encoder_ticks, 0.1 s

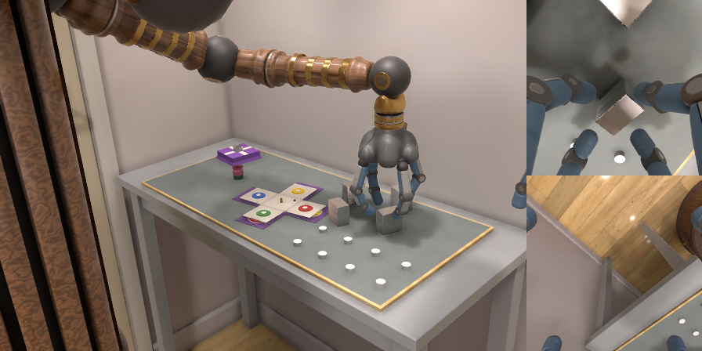R joints 91 106 -110 117 96 -66 -68, 483 -573 241, 0 0 -100, 0 100 0, 195, tips 0 -110 179, 109 0 179, 0 109 179, -109 0 179. L joints 11 62 -88 86 -118 90 52, 618 -122 71, 0 0 -100, 92 -39 0, 61, tips 0 40 179, 39 0 179, 0 -40 179, -40 0 179. Torso joints 389. Camera -241 -773 598, 57 72 -39, 76 -64 -7
3082,3249,802,3381,3136,1299,1279,195,0,-110,179,109,0,179,0,109,179,-109,0,179,2169,2749,1047,3032,701,3069,2645,61,0,40,179,39,0,179,0,-40,179,-40,0,179,389

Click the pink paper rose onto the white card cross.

3082,3250,803,3383,3138,1299,1280,195,0,-110,179,109,0,179,0,109,179,-109,0,179,2232,2753,1040,3098,709,3096,2643,61,0,41,179,41,0,179,0,-40,179,-40,0,179,387
